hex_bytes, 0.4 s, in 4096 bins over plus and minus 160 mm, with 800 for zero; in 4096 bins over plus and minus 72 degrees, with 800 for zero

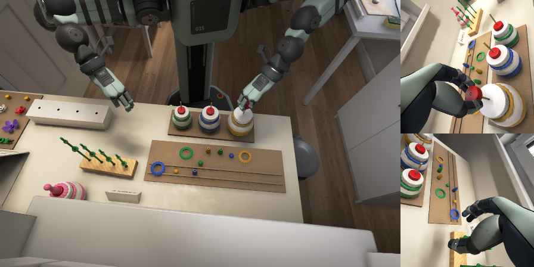R -225 519 382, 1 100 -1, 71 -1 -70, 45, tips 12 11 105, 20 68 105, 5 68 105, -8 34 55. L 167 557 409, 0 100 1, 77 0 64, 23, tips 13 -21 104, 20 -57 105, 4 -56 105, -8 -36 47. Base. Camera 1478, 2 88 47, 100 -2 0

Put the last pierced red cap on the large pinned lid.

8008008008008008007068008008008008008008008008008008008007FD803831800800800E62800800800800800800800800800800800800800800800
